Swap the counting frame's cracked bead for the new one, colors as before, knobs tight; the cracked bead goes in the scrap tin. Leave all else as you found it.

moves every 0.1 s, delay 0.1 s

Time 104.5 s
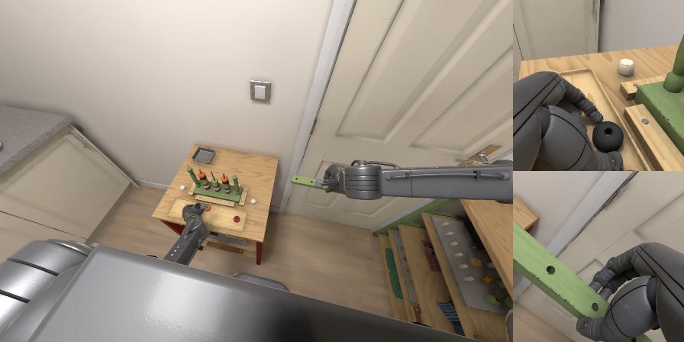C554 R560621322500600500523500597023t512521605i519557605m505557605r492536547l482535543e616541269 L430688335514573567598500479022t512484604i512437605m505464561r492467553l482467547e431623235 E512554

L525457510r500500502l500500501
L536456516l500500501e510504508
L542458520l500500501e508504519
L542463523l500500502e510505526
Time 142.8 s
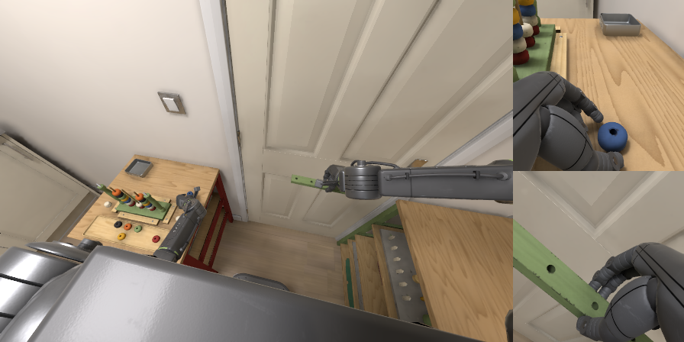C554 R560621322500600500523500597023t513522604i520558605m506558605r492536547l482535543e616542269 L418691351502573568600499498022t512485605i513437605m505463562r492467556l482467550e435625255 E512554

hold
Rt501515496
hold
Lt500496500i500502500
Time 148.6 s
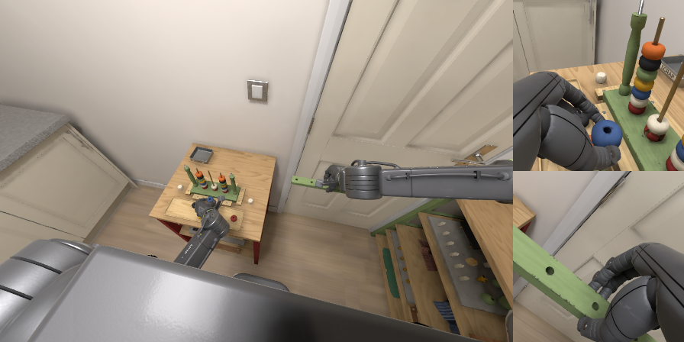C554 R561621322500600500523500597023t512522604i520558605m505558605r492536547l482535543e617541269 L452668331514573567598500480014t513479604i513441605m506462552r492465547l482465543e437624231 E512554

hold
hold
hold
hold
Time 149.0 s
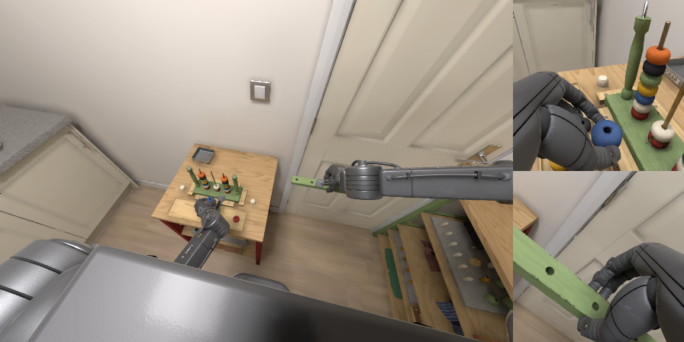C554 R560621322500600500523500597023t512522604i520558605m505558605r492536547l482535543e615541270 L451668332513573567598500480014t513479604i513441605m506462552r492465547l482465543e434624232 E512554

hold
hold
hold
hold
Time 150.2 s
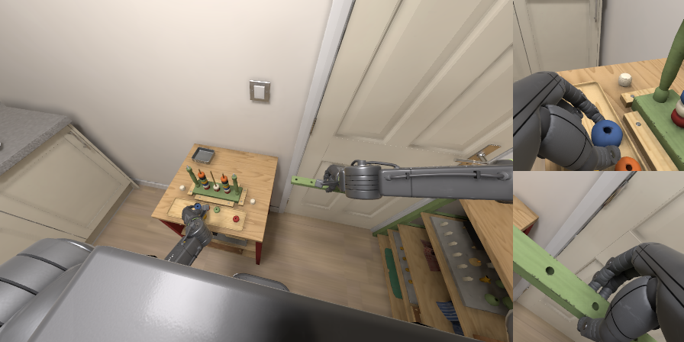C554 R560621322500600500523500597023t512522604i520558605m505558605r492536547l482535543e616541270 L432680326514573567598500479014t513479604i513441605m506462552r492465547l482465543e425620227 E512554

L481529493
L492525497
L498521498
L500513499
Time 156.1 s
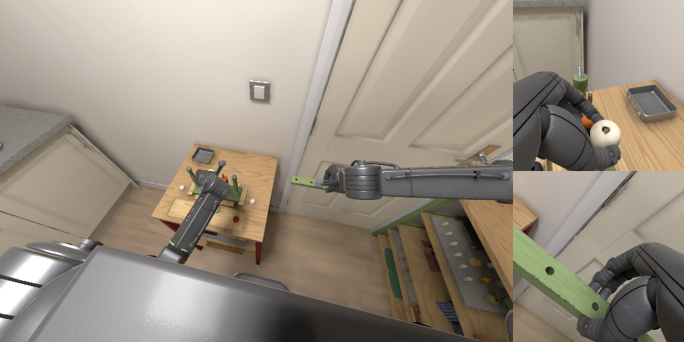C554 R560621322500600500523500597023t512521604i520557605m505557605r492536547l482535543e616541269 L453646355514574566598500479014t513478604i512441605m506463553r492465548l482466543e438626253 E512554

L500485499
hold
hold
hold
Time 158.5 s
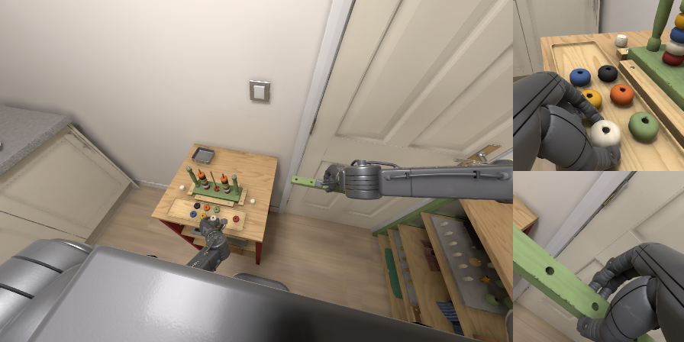C554 R560621322500600500523500597023t512521604i520557605m505557605r492536547l482535543e616541270 L452691320515573567598500479014t513479604i512441605m506462553r491464547l481464543e435623230 E512554

hold
Lt500492498i502509498
Lt500497500i501503500
Lt500501500i500499500
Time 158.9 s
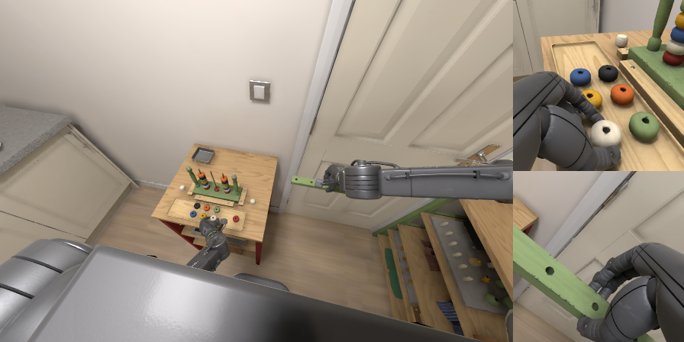C554 R560621322500600500523500597023t512521604i520557605m505557605r492536547l482535543e616541270 L452691320515573567598500479015t513479604i513441605m506462553r491464547l481464543e435623230 E512554

Lt500501500i499498500
Lt500501500i499498500
Lt500502500i500498500
Li500498500
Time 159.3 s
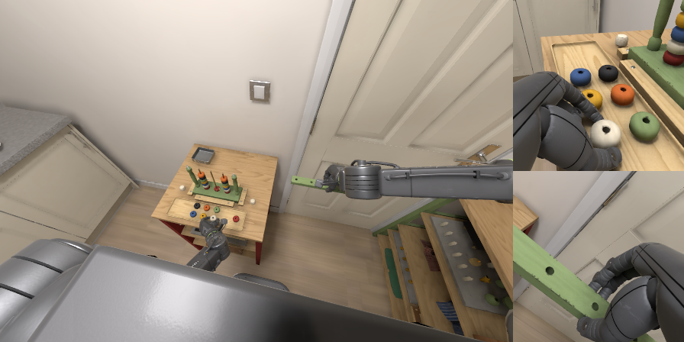C554 R560621322500600500523500597023t512521604i520557605m505557605r492536547l482535543e616541270 L452691320515573567598500479018t513481604i512439605m506462553r491464547l481464543e435623230 E512554

Lt500503500m500501502r500500501l500500501
Lm500501505r501503503l501502503
Lt500502500i500499500m500502506r500501504l501503504
L500498499m500501506r500501506l500501503
L500489499t500501500m500500505r500501505l500500502
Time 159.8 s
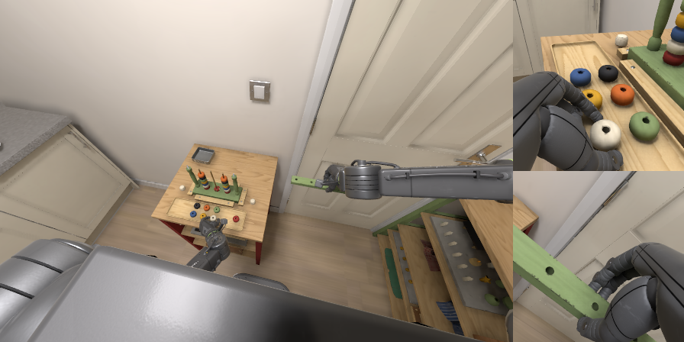C554 R560621322500600500523500597023t512521604i520557605m505557605r492536547l482535543e616541270 L452691320515573567598500479021t513484604i512437605m506464558r492465550l482467546e435623230 E512554

L499479502r500501504l500500501
Rt500514496i499491497m500493498 L498474516r500500502l500500501
L497477532l500500501
L496485547r500500501l500500501e502507534
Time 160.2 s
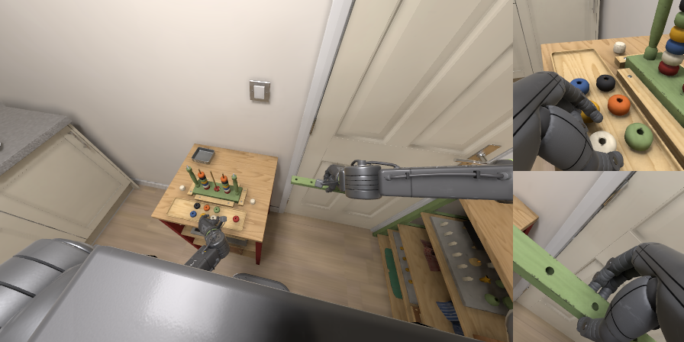C554 R560621322500600500523500597023t512521604i520557605m505557605r492536547l482535543e616541270 L452684323515573567598500479022t513484604i512436605m506464562r492466555l482467547e434623231 E512554

L496492555l500500501e505507543
L497498554l500500501e508506545
L499501548l501500501e511504542
Rt502515497i500493498 L501504538l501501502e512502536
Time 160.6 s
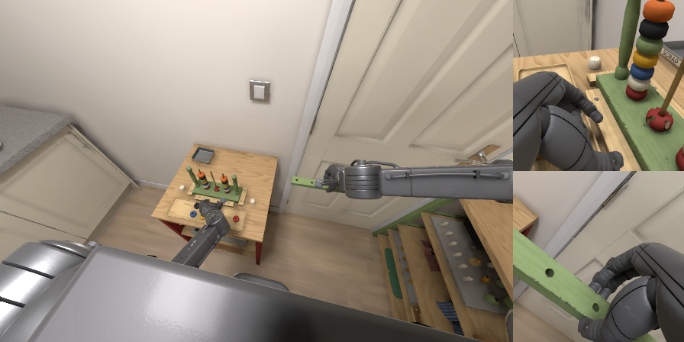C554 R560621322500600500523500597023t511521604i520556605m506557605r492536547l482535543e616541269 L451682341515573567598500479022t513484604i512436605m506464562r492466555l481467549e437626245 E512554

L503505530l501500501e512501531
L504506524l500500501e511500527
L505505520
Rt503515496 L503503513
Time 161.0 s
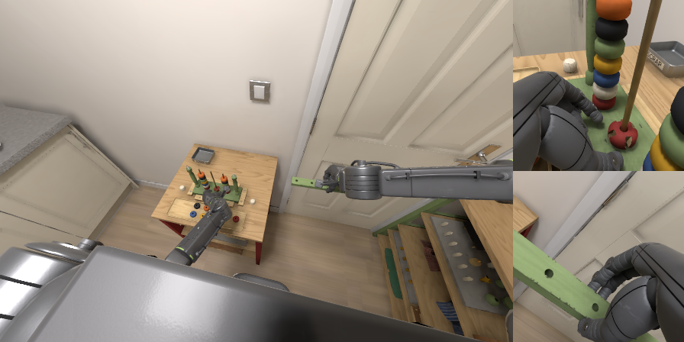C554 R560621322500600500523500597023t511521604i520556605m506557605r492536547l482535543e616541269 L452684353514573567598500479022t513484604i512436605m506464562r492466556l482467550e440626255 E512554

L501501506
hold
hold
hold
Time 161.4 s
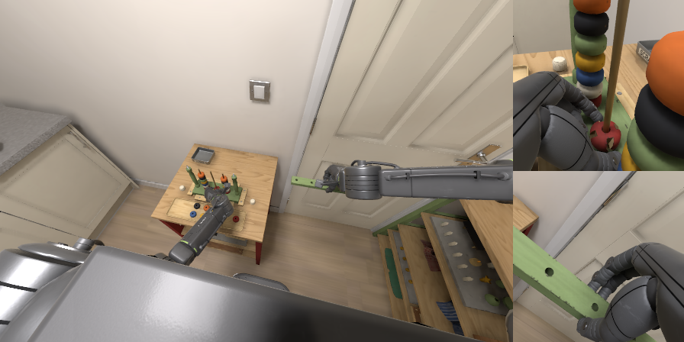C554 R560621322500600500523500597023t512521604i521557605m506557605r492536547l482535543e616541269 L452685355515573567598500479022t513484604i512436605m506464562r492466556l482467550e441626257 E512554

Lt500498500i500503500
Lt500496500i500505500
Lt500496500i500505500
Lt500496500i500505500
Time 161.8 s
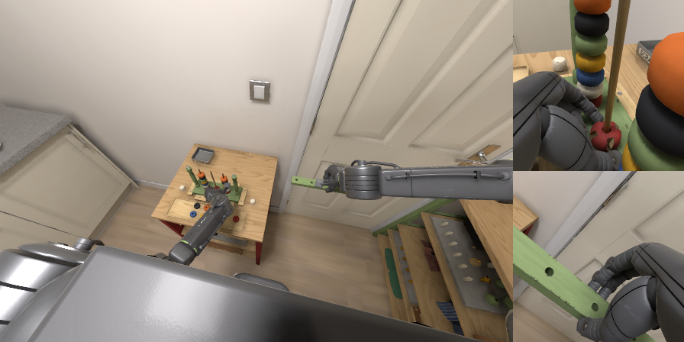C554 R560621322500600500523500597023t512521604i521557605m506557605r492536547l482535543e616541269 L452685355515573567598500479018t513482604i512439605m506464562r492466556l482467550e441626257 E512554

Lt500497500i501500500
Lt499500500i501502500
Lt500496499i501507498m500500499r500500499l500500499
Lt501491498i501512497m500500497r500500497l500500498
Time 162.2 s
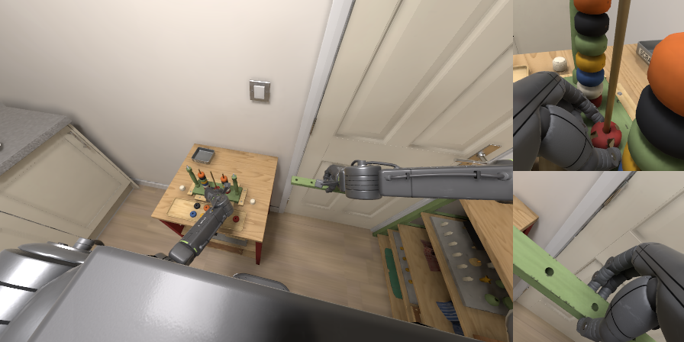C554 R560621322500600500523500597023t512521604i521557605m506557605r492536547l482535543e616541269 L452685355515573567598500479016t512481604i513440606m506464562r492466556l482467550e441626257 E512554

Rt503515496i498492498 L500498499t501489498i501513497l501500498
L500489499m500500497l501500498
L500478499m500500497r500500498l501499498
L500467499r500500498
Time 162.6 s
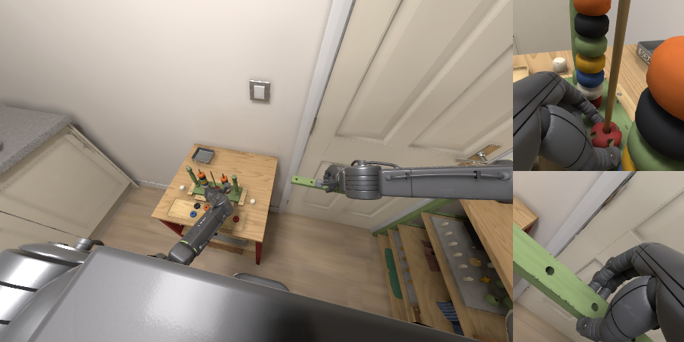C554 R560621322500600500523500597023t513521605i520557605m506557605r492536547l482535543e616541269 L452683355515573567598500479014t513480604i512442605m506464559r492466553l482467548e440626256 E512554

L500459499m500500497r500500498l500500498
L500454499e491499494
L500453499m500500497r500500498l500500498e491499497
L500453499e492499499
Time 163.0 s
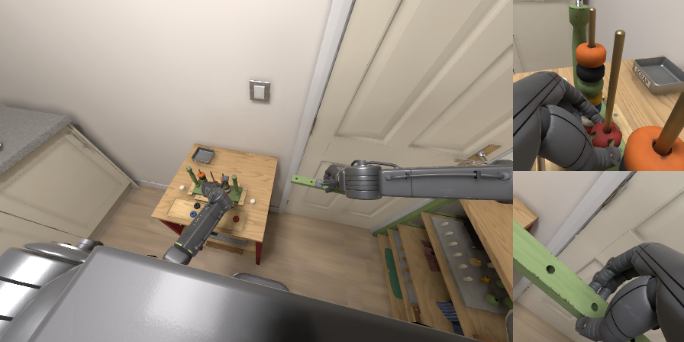C554 R560621322500600500523500597023t513521605i519557605m506557605r492536547l482535543e616541269 L452668355515573567598499479014t513479604i512442605m506463555r492466551l482467546e437625253 E512554

L500453499e496499500
L500453499t502489497m500499499r500499498l500499498e506501498
L500455499e511502499
L500462499
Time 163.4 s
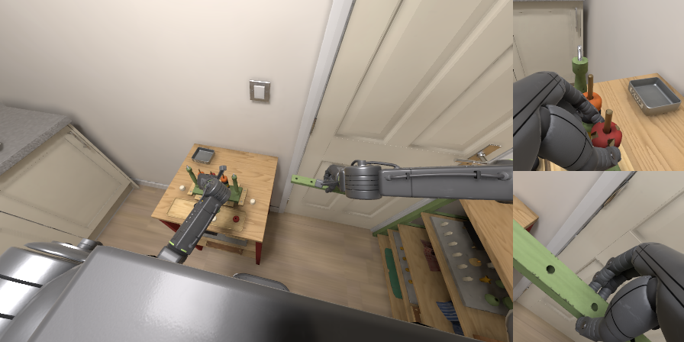C554 R560621322500600500523500597023t513521605i519557605m506557605r492536547l482535543e616541269 L453652355515573566598499479014t513479604i512442605m506463553r492466548l482466544e438626252 E512554

L500470499
L500482499t500490498r500499499
Rt500516496 Lt500494499i502509498
L499498500t499497499i501505499r499499500l500500501
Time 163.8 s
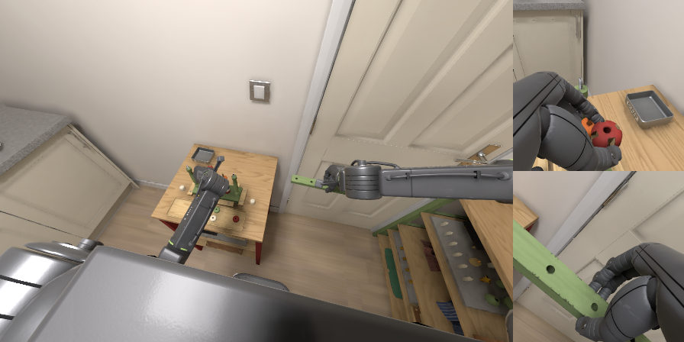C554 R560621322500600500523500597023t513521605i519557605m506557605r492536547l482535543e616541269 L452642355515573566598499479015t513480604i512442605m506463553r492465547l482465543e439626253 E512554

Lt500496499m500500502r500500501
Lr500500502l500500502
L499499497
L497499487
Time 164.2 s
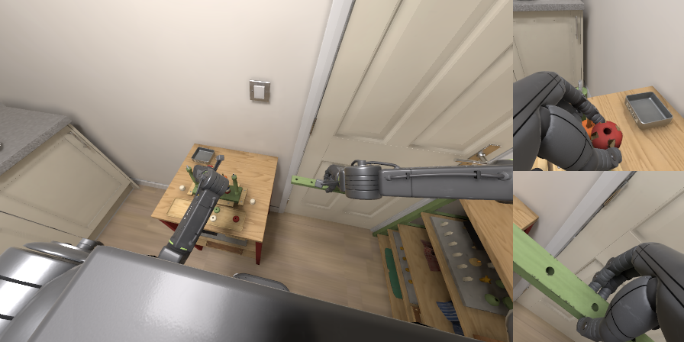C554 R560621322500600500523500597023t512521605i519557605m506557605r492536547l482535543e616541269 L452642355515573567598499479016t513481604i513442605m506463555r492465549l482465544e439626253 E512554

L493500474
L486506462
L479514457
L470528467500500501500t501493499i501506499m500500501l501501500
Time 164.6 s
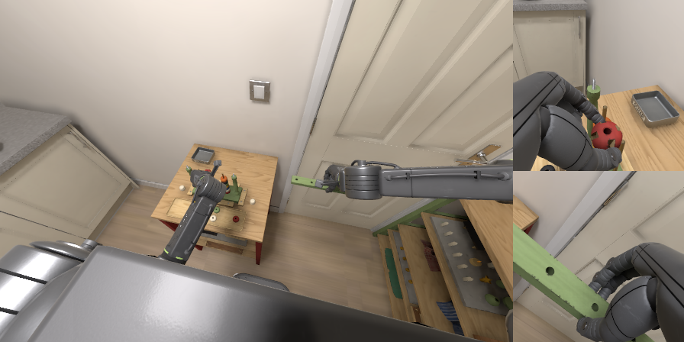C554 R560621322500600500523500597023t512521605i519557605m506557605r492536547l482535543e616541269 L449643346515573567598499479016t513481604i513442605m506463555r492465549l482465545e435625241 E512554

L463540480e487493470
L460548491t501492499i501507499m499500500
L459551494t501492498i501509498m500500499r500500499l500499499
L459551495t501491498i501510498m500500498
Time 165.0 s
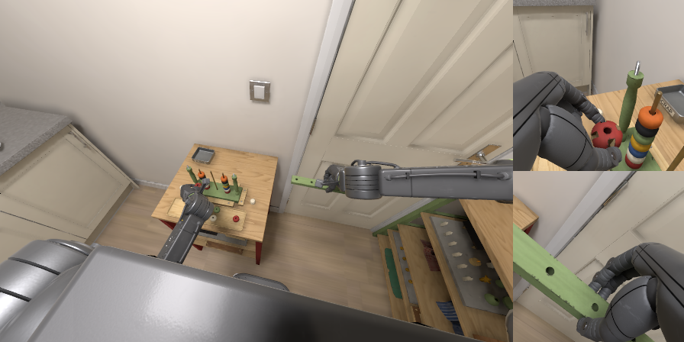C554 R560621322500600500523500597023t512521605i519557605m506557605r492536547l482535543e616541270 L437657340514573567598500479015t513480604i513442606m505463556r492465549l482466545e430623233 E512554

L459550494t501489498i501511497m500500498r500499498l500499499e486496499
L460549494t501488498i502512497l500500499e488497504
L463548494t501488497e492499508
L473542496
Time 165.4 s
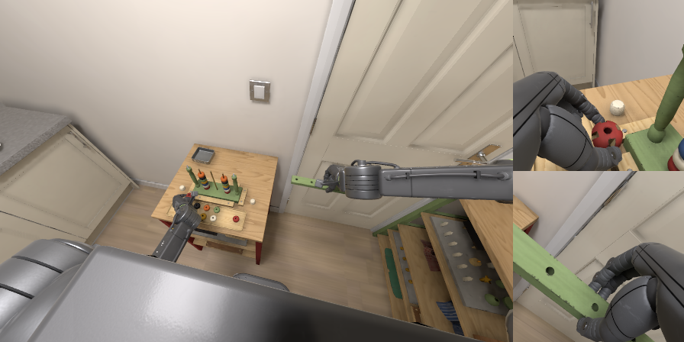C554 R560621322500600500523500597023t512521605i519557605m506557605r492536547l482535543e616541269 L423675338514573567598500479015t513480604i513442605m505463553r492464547l482465543e426622233 E512554

L485535497i501512497m500500499
L494528498
L499522499
L500514498
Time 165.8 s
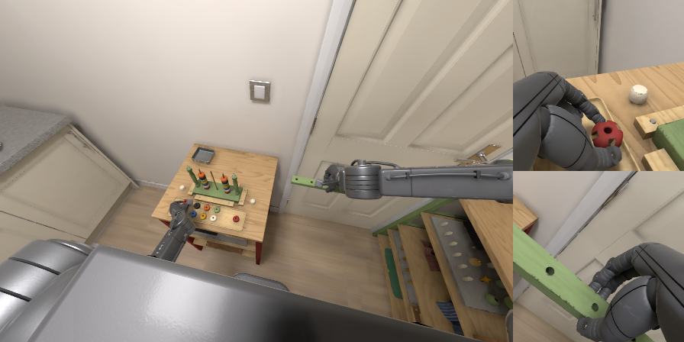C554 R560621322500600500523500597023t512521605i519557605m506557605r492536547l482535543e616541269 L417688337514573567598500479015t513480604i513442605m505463553r492464547l482465543e429623237 E512554

Lt501492498i501508498
Lt500495499i500505499m500500501
Rt502516496i500493498 Lm500500502r500501501l500500501
Lm500500503r500501502
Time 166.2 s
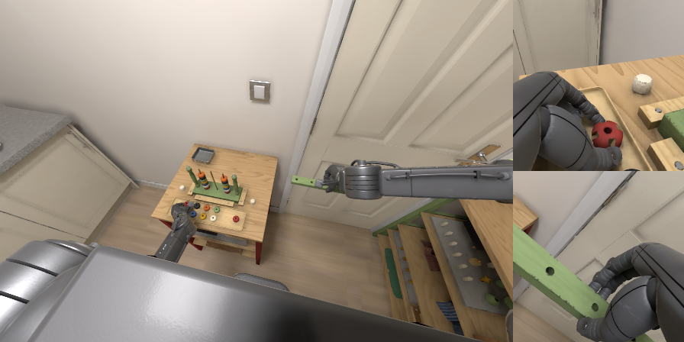C554 R560621322500600500523500597023t512521605i519557605m506557605r492536547l482535543e616541269 L417691337514573567598500479015t514480604i512442605m505463553r492464547l482465543e430623237 E512554

Lt500496499i501504499m500500501
Lt500499500i500501500m500500499r500499500
Lt500501500i500499500r500500499l500500499
Lt500501500i500499500r500500499
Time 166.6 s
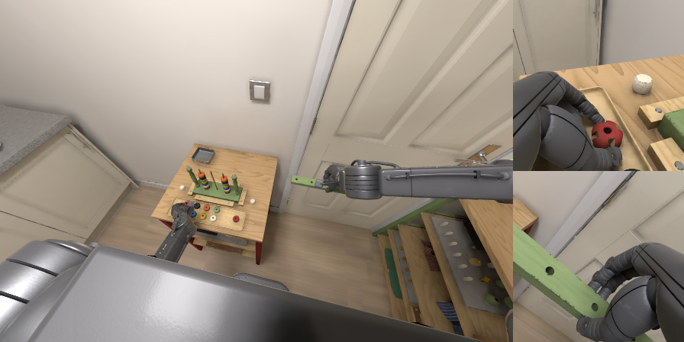C554 R560621322500600500523500597023t512521605i520557605m506557605r492536547l482535543e616541269 L417691337514573567598500479016t513481604i512441605m505463554r492464549l482465544e429623237 E512554

Lt500502500i500498500r500500499
Lt500503500i500498500
Lt500503500i500497500
Li500497500m500501504r500501502l501502502
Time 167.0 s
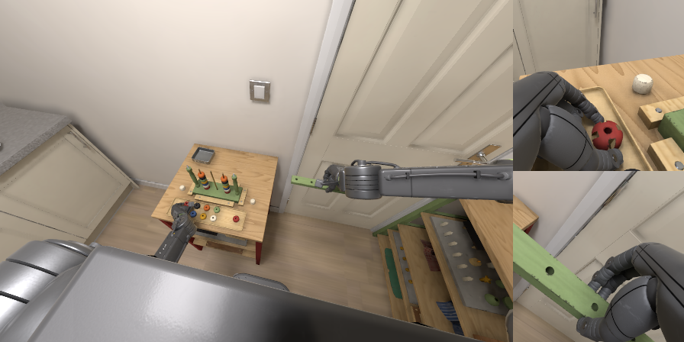C554 R560621322500600500523500597023t512521605i520557605m506557605r492536547l482535543e616541269 L417691337514573567598500479020t513483604i512439605m505463553r492465548l481465543e429623237 E512554

Lm500500505r500501505l501502503
Lm500500505l500501504
L500498500t499500500m500500505l500500503
L500489500r500500502l500501502
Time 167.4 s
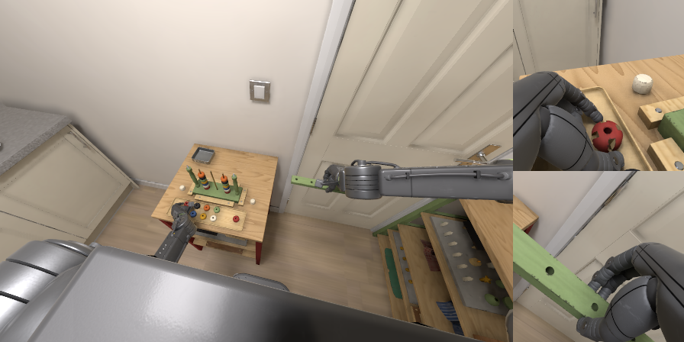C554 R560621322500600500523500597023t512521605i520557605m506557605r492536547l482535543e616541269 L417691337514573567598500479022t513485604i512436605m505463558r492466552l482467547e429623237 E512554

L502479498m500500503l501501502
L514476492r499500502l500500501e496496485
L529479486l500500501e506498482
L543487481l500500501e511500483
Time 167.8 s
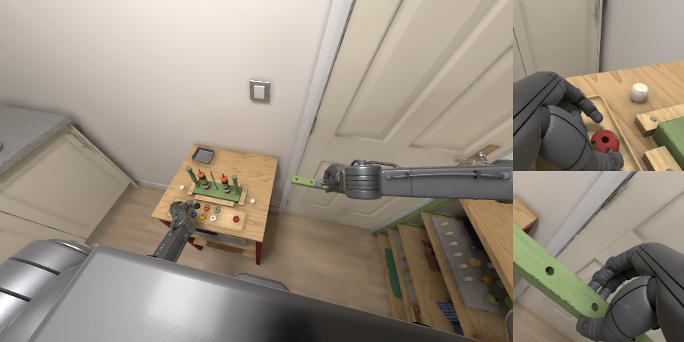C554 R560621322500600500523500597023t512521605i520557605m506557605r492536547l482535543e616541269 L420684336514573566598500479022t512485604i512436605m505463562r492466554l482468549e429622233 E512554

L551495478r500500501l500500501e512501486
Rt503516495m499493497 L554499477e508500490
L555501475e513501491
L555501475e521502489
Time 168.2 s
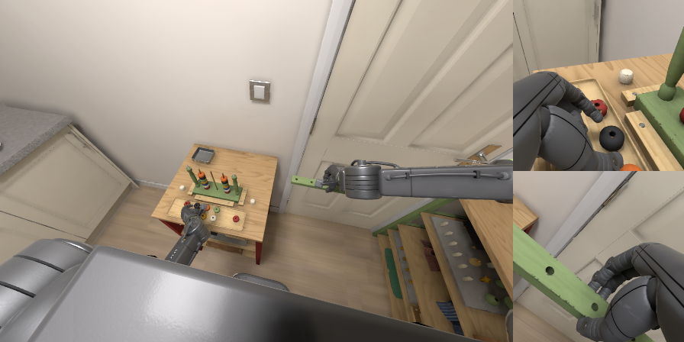C554 R560621322500600500523500597023t513521604i520557605m505557605r492536547l482535543e616541270 L437682328514573567598501479022t512485604i512436605m505463562r491466555l482468550e433623228 E512554

L555502475e528502488
L555502476
L555502476
Rt501515496 L553502476
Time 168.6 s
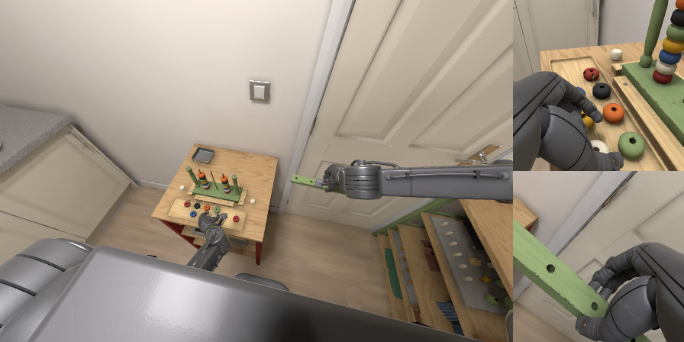C554 R560621322500600500523500597023t514521604i520557605m505557605r492536547l482535543e616541270 L457683320514573567598501479022t512485604i512436605m505463562r491466555l482468550e443623224 E512554

L550501478e523501496
L540501482e512502502
L529501487e506502504
L515500492
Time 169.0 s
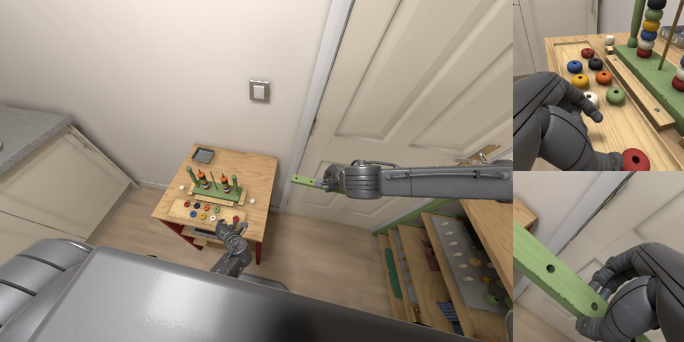C554 R560621322500600500523500597023t514521604i520557605m505557605r492536547l482535543e615541270 L474683313514573567598501479022t512485604i512436605m505463562r491466555l482468550e450623224 E512554

L506500496
hold
Rt500515496m500494498
hold
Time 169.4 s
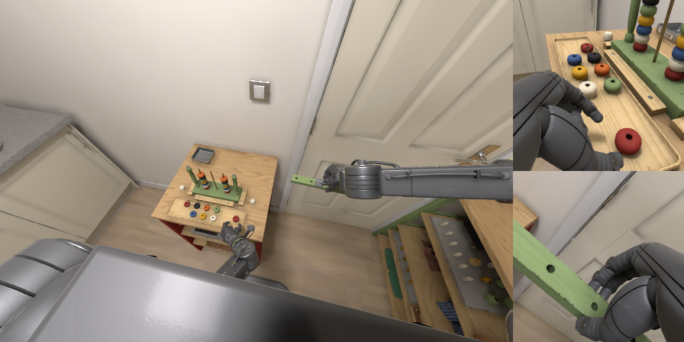C554 R560620322500600500523500597023t514521604i520557605m505557605r492536547l482535543e615541270 L477684311514573567598500479022t512485604i512436605m505463562r491466555l482468550e450624224 E512554

hold
hold
hold
L498500500
hold
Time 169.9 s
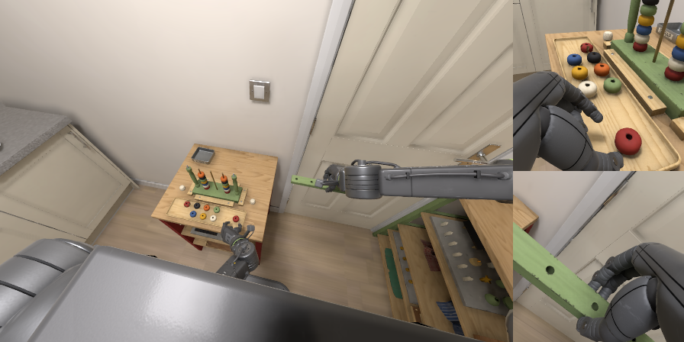C554 R560621322500600500523500597023t513521604i520557605m505557605r492536547l482535543e615541270 L477684311514573567598500479022t512485604i512436605m505463562r491466555l482468550e450624224 E512554

hold
hold
L500504504
L501509510
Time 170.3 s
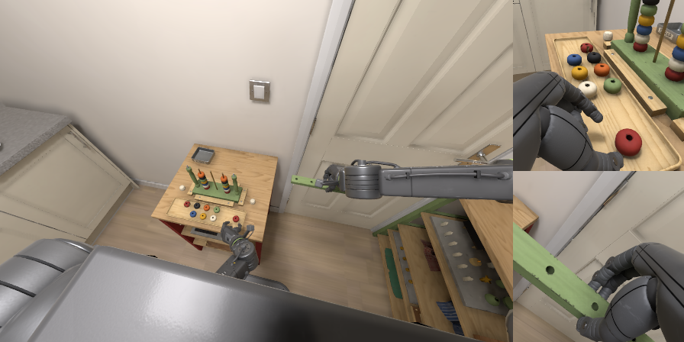C554 R560621322500600500523500597023t513521604i520557605m505557605r492536547l482535543e615541270 L476684312514573567598500479022t512485604i512436605m505463562r491466555l482468550e450624224 E512554

L502513514
L502514515500500499500
L502512513
L501510510e500503517
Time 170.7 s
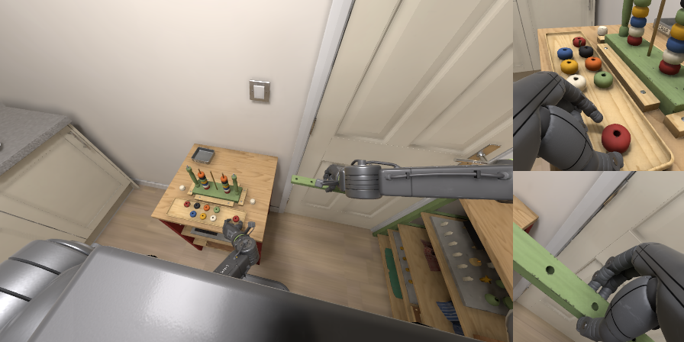C554 R560621322500600500523500597023t513521604i520557605m505557605r492536547l482535543e615541269 L477689317514573567598500479022t512485604i512436605m505463562r491466555l482468550e453625230 E512554

L500506506
hold
L499500500
hold
